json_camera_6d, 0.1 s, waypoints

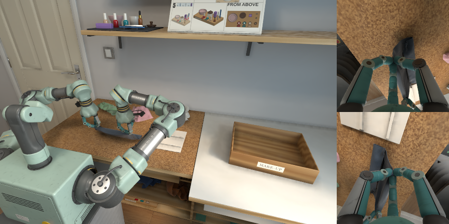R -214 105 1003, 4 79 61, -47 56 -69, 2, tips 0 -10 144, 8 4 143, -7 4 143. L -417 75 1054, 4 79 62, 3 -62 79, 2, tips 0 10 144, 7 -4 143, -8 -4 143. Base. Camera 666, 1 -88 -47
{"right": {"position": [-0.214, 0.105, 1.003], "rotation": [0.883, 0.259, -0.391, -0.467, 0.558, -0.686], "gripper": 0.002, "thumb": [0.000, -0.010, 0.144], "index": [0.008, 0.004, 0.143], "middle": [-0.007, 0.004, 0.143]}, "left": {"position": [-0.417, 0.075, 1.054], "rotation": [-0.999, 0.014, 0.048, 0.029, -0.618, 0.786], "gripper": 0.002, "thumb": [0.000, 0.010, 0.144], "index": [0.007, -0.004, 0.143], "middle": [-0.008, -0.004, 0.143]}, "base": [0.000, 0.000, 0.000]}

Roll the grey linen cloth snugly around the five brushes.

{"right": {"position": [-0.214, 0.105, 1.003], "rotation": [0.884, 0.258, -0.390, -0.466, 0.551, -0.692], "gripper": 0.000, "thumb": [0.000, -0.001, 0.139], "index": [-0.003, -0.002, 0.136], "middle": [0.004, -0.002, 0.136]}, "left": {"position": [-0.417, 0.076, 1.054], "rotation": [-0.999, 0.008, 0.045, 0.031, -0.608, 0.794], "gripper": 0.000, "thumb": [0.000, 0.001, 0.139], "index": [-0.005, 0.003, 0.136], "middle": [0.005, 0.003, 0.135]}, "base": [0.000, 0.000, 0.000]}
